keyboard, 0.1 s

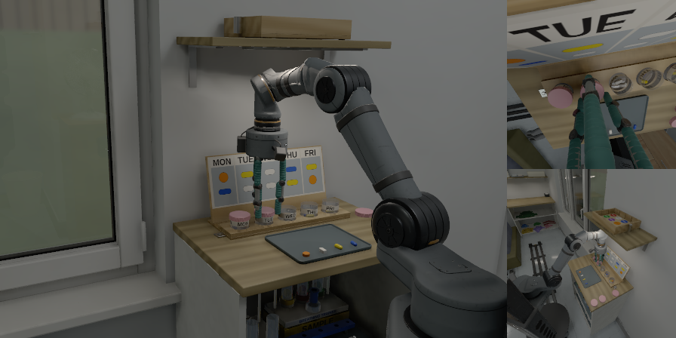R 36 402 1175, 0 100 0, 47 0 88, 49. Base. Camera 1253, 1 25 97, 100 -2 0

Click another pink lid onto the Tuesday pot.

> f2 x9
